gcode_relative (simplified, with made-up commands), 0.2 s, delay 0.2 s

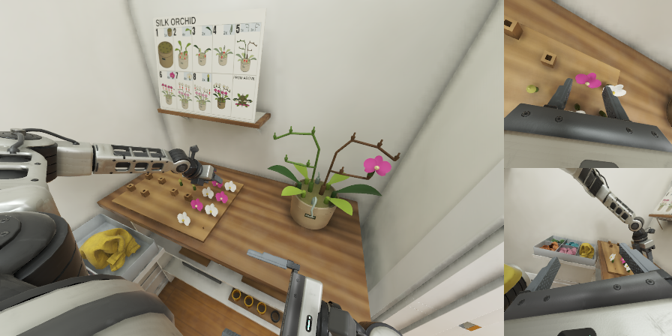R 201 125 180, -24 97 2, 88 21 42, 110. L 479 486 74, 61 2 -80, 28 -94 19, 56. Base. Head 33 35. Camera 113 48 521, 68 45 -57, 55 -83 0

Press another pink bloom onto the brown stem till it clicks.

T2 G91 G1 X6.7 Y0.2 Z-8.6
